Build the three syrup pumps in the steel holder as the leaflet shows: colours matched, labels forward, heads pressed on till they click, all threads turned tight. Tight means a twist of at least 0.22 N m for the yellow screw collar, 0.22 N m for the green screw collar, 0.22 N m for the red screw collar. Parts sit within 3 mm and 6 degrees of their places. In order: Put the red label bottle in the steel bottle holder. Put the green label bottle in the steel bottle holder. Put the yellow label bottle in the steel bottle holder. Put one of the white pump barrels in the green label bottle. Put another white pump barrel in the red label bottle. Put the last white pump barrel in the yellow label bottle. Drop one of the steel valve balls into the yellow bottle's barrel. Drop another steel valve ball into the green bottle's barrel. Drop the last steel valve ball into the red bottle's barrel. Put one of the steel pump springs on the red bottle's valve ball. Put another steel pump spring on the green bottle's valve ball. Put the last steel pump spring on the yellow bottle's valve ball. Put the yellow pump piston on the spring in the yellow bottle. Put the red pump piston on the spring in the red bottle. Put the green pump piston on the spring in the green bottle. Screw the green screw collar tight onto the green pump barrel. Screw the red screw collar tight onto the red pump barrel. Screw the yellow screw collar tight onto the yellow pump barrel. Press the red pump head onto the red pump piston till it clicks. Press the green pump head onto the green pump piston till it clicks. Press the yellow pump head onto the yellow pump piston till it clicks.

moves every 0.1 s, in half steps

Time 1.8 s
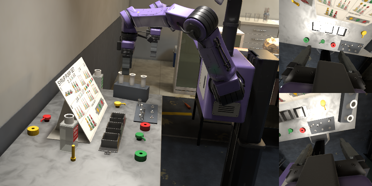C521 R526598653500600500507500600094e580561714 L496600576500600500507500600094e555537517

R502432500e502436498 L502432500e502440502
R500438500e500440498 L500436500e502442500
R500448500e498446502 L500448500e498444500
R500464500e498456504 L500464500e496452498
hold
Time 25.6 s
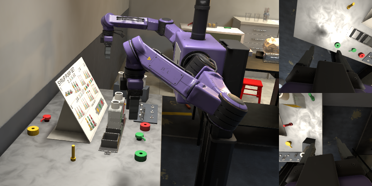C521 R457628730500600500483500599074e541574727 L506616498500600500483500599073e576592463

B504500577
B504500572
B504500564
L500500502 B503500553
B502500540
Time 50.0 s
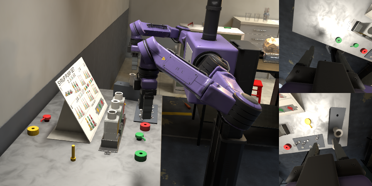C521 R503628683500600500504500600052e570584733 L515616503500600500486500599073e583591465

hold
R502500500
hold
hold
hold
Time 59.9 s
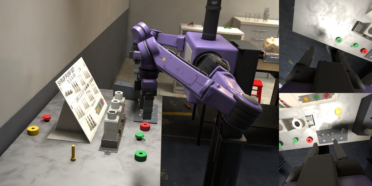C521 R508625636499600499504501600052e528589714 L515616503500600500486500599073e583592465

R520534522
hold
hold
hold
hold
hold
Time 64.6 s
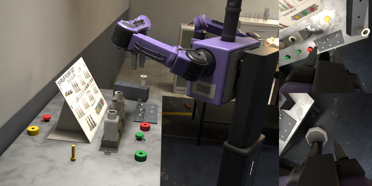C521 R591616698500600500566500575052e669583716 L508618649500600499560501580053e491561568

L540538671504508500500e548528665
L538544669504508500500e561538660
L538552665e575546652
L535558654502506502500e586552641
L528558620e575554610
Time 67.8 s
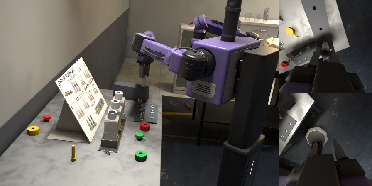C521 R591616698500600500566500575052e669583716 L518642693500600500566500575036e511578610

L500392498e504452496
L498366494e505438492
L497364484e503432488
L488382457e479438460
L477408414e445442420
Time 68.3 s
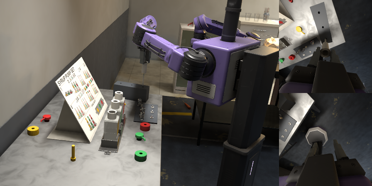C521 R591616698500600500566500575052e669583716 L518620692500600500566500575036e511567607

L465430372e420448382
L461448345e414456357
L460458331e423466344
L464466326e437476339
L466470326e450486335
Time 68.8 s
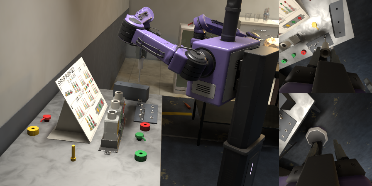C521 R591616698500600500566500575052e669583716 L511608664499600502566499575036e496559581

L466474326e464494332
L464478324e478500331
L462480325e490512328
L462482325e504520329
L462482325e516534332
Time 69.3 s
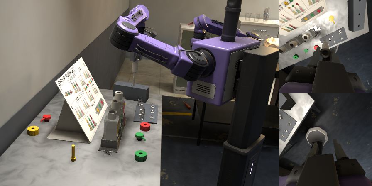C521 R591616698500600500566500575052e669583716 L504604631500600502566499575036e491560548

L460484327
L456484327
L452486329
L450488330
L448490330
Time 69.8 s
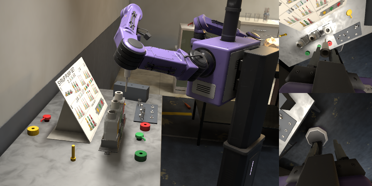C521 R591616698500600500566500575052e669583716 L495600598500600501566499575036e499570517

L446494330
L449498340
L454506357
L461512373
L471516394
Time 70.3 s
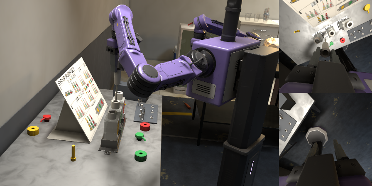C521 R591616698500600500566500575052e669583716 L486600568500600502566499575036e513586500

L483518411
L491516437
L497512460
L498508480
hold
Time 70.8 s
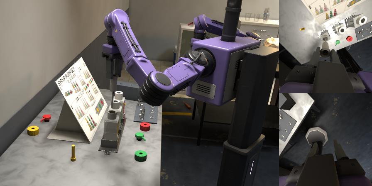C521 R591616698500600500566500575052e669583716 L483602556500600500566500575036e522589494

hold
hold
hold
L502522498e510506495
L502548498e519518490
L502584500e531530485
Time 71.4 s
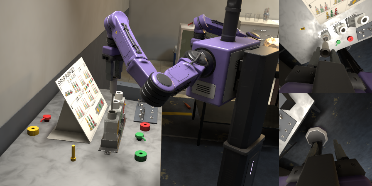C521 R591616698500600500566500575052e669584716 L483605555500600500566500575036e523590493

L502606500e535540487
L500608500
L500598500
L500582502
L502570502
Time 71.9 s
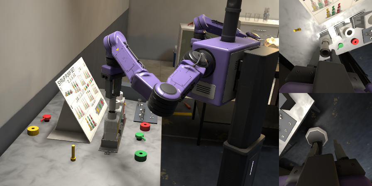C521 R591616698500600500566500575052e669584716 L483624555500600500566500575036e529597491

L502564502
L502562500
L500558500
L500554500e516530503
L500538500
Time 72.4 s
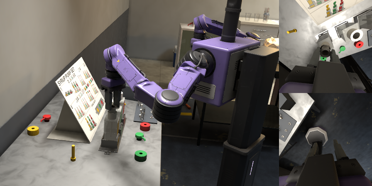C521 R591616698500600500566500575052e669584716 L484636555500600500566500575036e532602491

hold
hold
hold
hold
L500500500500500500516
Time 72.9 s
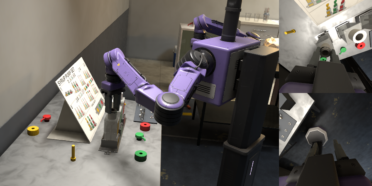C521 R591616698500600500566500575052e669583716 L484639556500600500566500575036e533604491

hold
hold
hold
L500496500
L500480502
L501458512
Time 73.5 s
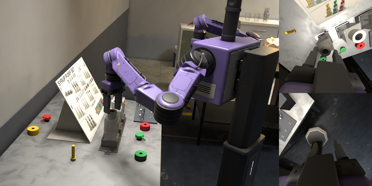C521 R591616698500600500566500575052e669583716 L484638556500600500566500575052e533604491

L506438548
L515428589
L527442628
L541464653
L555496662
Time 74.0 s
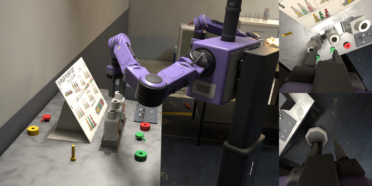C521 R591616698500600500566500575052e669583716 L487627575500600499566501575052e518592496

L567522661
L579544652
L586562643
L593574633
L601584626
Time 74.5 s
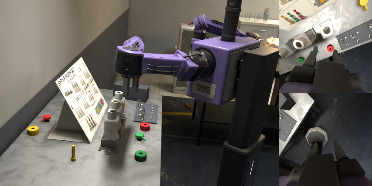C521 R591616698500600500566500575052e669583716 L503637604500600498566501575052e498575518

L608590616e438472654
L613594607
L616596597
L615594585e477516660
L596582564e489526629
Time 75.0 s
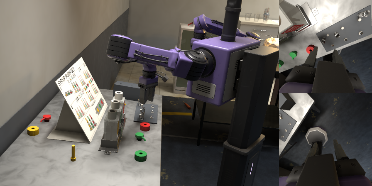C521 R591616698500600500566500575052e669583716 L524655623499600499566501575052e488571551

L570566542
L540544525
L519526512
L508514505
hold
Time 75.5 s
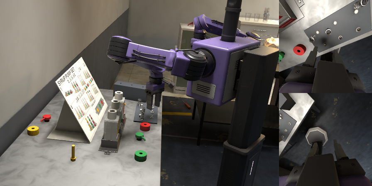C521 R591616698500600500566500575052e669583716 L531662627500600500566500575052e488575563

L500502500
hold
hold
hold
hold
L500500500500500500474
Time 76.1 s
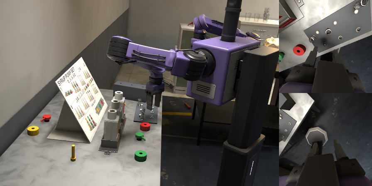C521 R591616698500600500566500575052e669583716 L531662627500600500566500575052e488575563

hold
hold
hold
L500508500
L498522498
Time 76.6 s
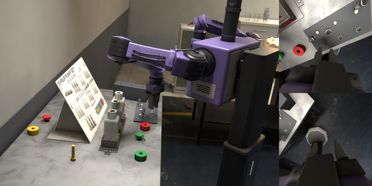C521 R591616698500600500566500575052e669583716 L531662628500600500566500575026e488575563

L496542496
L496558496e496538504
L496562496e499538510
L498554498e499536508
L500540498
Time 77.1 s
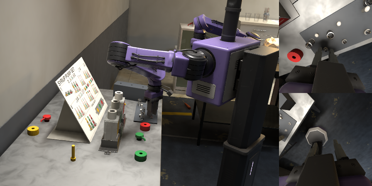C521 R591616698500600500566500575052e669583716 L530673627500600500566500575026e487581565

hold
hold
L500502500
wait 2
L500500500500500500474
hold
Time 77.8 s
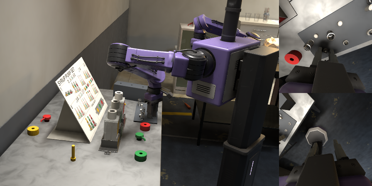C521 R591616698500600500566500575052e669583716 L530675627500600500566500575024e487582565

L500500500
hold
L500488500
L500466500
L496440496
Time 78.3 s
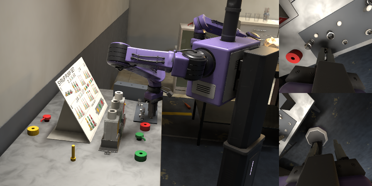C521 R591616698500600500566500575052e669583716 L530672627500600500566500575010e487581565

L487416487e501452462
L467406465e499452418
L440406433e505462369
L420410402e520476328
L408412383e538496304
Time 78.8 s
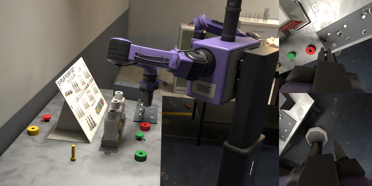C521 R591616698500600500566500575052e669583716 L521655617500600501566499575010e488573547

L407414373e560516298
L411414369
L415414366
L419414364
L420418362
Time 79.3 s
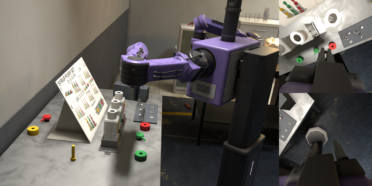C521 R591616698500600500566500575052e669584716 L504638592500600501566499575010e503581510

L420424358
L420436352e608580421
L417452348e603568437
L422480356e593560454
L432516377e578556470
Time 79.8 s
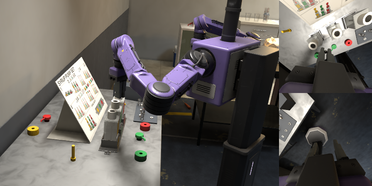C521 R591616698500600500566500575052e669583716 L489627564500600501566499575010e524597493

L450540410
L470550446
L486546475
L495540490
L498530498
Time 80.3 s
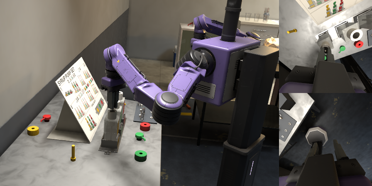C521 R591616698500600500566500575052e669583716 L484636555500600500566500575010e532604491

L500520498
L500512500
hold
hold
hold
hold
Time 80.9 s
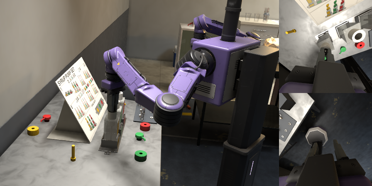C521 R591616698500600500566500575052e669583716 L484638555500600500566500575010e533605491

L500500500500500500516
hold
hold
hold
L502490504
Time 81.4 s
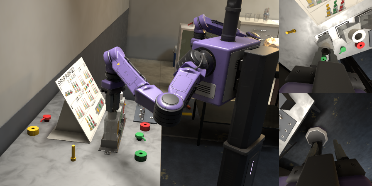C521 R591616698500600500566500575052e669583716 L484638555500600500566500575026e533605491

L507472511
L521460538
L543458581
L564470621
L580486648
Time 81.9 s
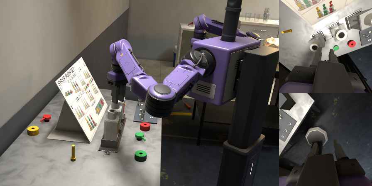C521 R591616698500600500566500575052e669583716 L490631568500600500566500575026e526598493

L587504659
L592518663
L592530663
L592538663
L589546661
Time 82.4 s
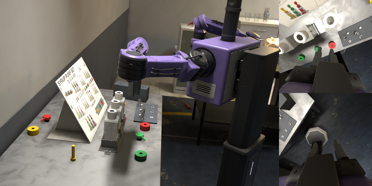C521 R591616698500600500566500575052e669583716 L507635599500600498566502575026e501577513

L589554661
L587562659e441446712
L587570657e463476716
L585580652e483504708
L582588646e502526700
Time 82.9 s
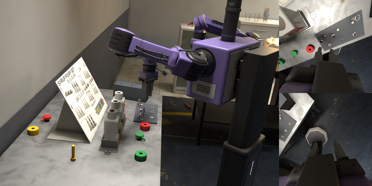C521 R591616698500600500566500575052e669583716 L523648629499600498566502575026e489565554

L570588625e512538666
L554580594e514546621
L533560560e512536575
L517540533
hold
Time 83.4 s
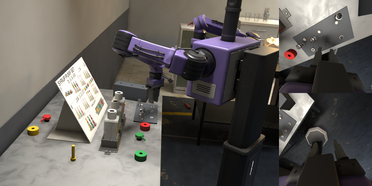C521 R591616698500600500566500575052e669583716 L532661644500600499566501575026e491572579

hold
hold
hold
hold
L500516500
L500534500
